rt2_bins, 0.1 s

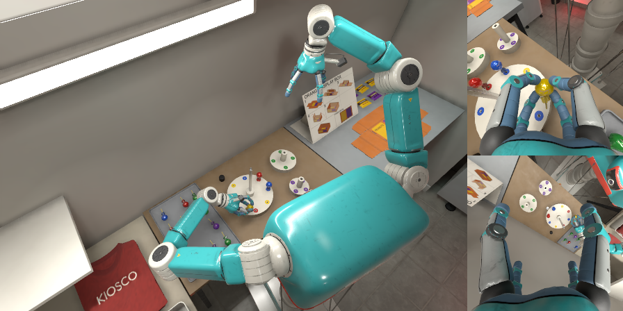R 402 -116 618, 0 0 -100, 0 100 0, 126, tips 0 -73 123, 72 0 123, 0 72 123, -72 0 123. L 317 140 121, -31 -74 -59, -91 6 40, 24, tips 0 17 122, 19 0 123, 0 -20 123, -19 0 123. Base. Camera -134 410 1163, 56 -26 -79, -45 -89 -3

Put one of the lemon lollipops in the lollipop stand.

0 128 128 128 128 128 128 0 128 128 128 128 128 128 128 128 128 128 128 128 131 109 127 116 140 139 236 128 128 128 128 128 128 128 128 128 128 128 128 128 128 128
